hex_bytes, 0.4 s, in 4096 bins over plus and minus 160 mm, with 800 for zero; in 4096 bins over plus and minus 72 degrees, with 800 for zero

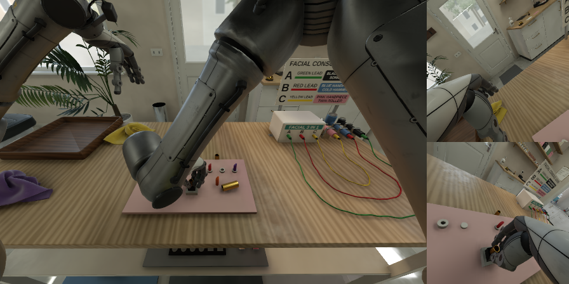R -73 390 308, 0 100 0, 63 0 78, 6, tips 17 40 134, 26 68 136, 6 55 133, -11 57 131. L -264 119 479, 0 100 0, -5 0 -100, 104, tips 9 10 133, 25 -112 135, 7 -113 135, -11 -113 131. Camera 449, 0 59 81, 100 0 0

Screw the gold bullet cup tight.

801800800800800800C837E77748027F786A7F87FF8B48088008747F97FF800800800800800000800800800800800800800800800800800800
